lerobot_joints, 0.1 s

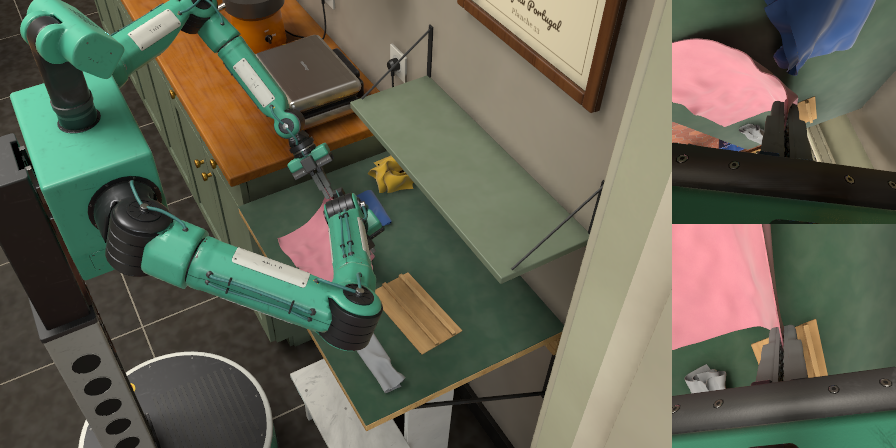R joints 69 43 -96 107 50 -61 -16, 584 -154 117, 36 14 -92, 93 0 36, 2. L joints 91 33 -132 97 -53 8 -88, 587 74 113, 18 -65 -74, 87 -25 42, 2. Torso joints 764. Base. Camera 25 -1251 1504, 28 63 -72, 89 -45 -5
{"right_j1.pos": 68.6, "right_j2.pos": 42.9, "right_j3.pos": -95.9, "right_j4.pos": 107.4, "right_j5.pos": 49.6, "right_j6.pos": -60.9, "right_j7.pos": -16.3, "right_grip.pos": 2, "left_j1.pos": 91.0, "left_j2.pos": 32.6, "left_j3.pos": -132.5, "left_j4.pos": 97.1, "left_j5.pos": -52.9, "left_j6.pos": 8.4, "left_j7.pos": -87.6, "left_grip.pos": 2, "t1.pos": 764.3, "forward.pos": 0.0, "left.pos": 0.0, "turn_left.pos": 0.0}

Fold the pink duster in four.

{"right_j1.pos": 67.3, "right_j2.pos": 43.2, "right_j3.pos": -96.2, "right_j4.pos": 108.5, "right_j5.pos": 44.2, "right_j6.pos": -60.4, "right_j7.pos": -13.8, "right_grip.pos": 0, "left_j1.pos": 91.9, "left_j2.pos": 31.5, "left_j3.pos": -134.4, "left_j4.pos": 97.1, "left_j5.pos": -55.6, "left_j6.pos": 7.0, "left_j7.pos": -89.3, "left_grip.pos": 0, "t1.pos": 764.3, "forward.pos": 0.0, "left.pos": 0.0, "turn_left.pos": 0.0}
